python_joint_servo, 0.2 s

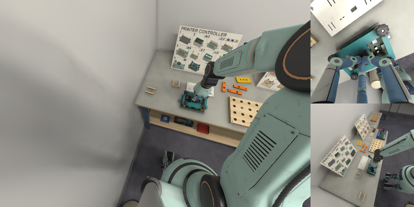R joints -8 24 114 -2 35 160, 433 64 78, 2 0 -100, -87 -49 -2, 0, tips 0 -10 142, 6 3 142, -6 3 142. Torso joints 288. Base. Camera 32 228 669, 44 13 -89, 28 -96 0
arm.servo_j([-0.143, 0.412, 1.986, -0.032, 0.605, 2.796])
arm.gripper.move(0.000)
arm.move_thumb(0.000, -0.010, 0.142)
arm.move_index(0.006, 0.003, 0.142)
arm.move_middle(-0.006, 0.003, 0.142)
torso.move(0.288)
base.move(0.000, 0.000, 0.000)

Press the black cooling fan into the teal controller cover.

arm.servo_j([-0.144, 0.405, 1.982, -0.038, 0.629, 2.802])
arm.gripper.move(0.022)
arm.move_thumb(0.000, -0.022, 0.148)
arm.move_index(0.016, 0.009, 0.147)
arm.move_middle(-0.016, 0.009, 0.146)
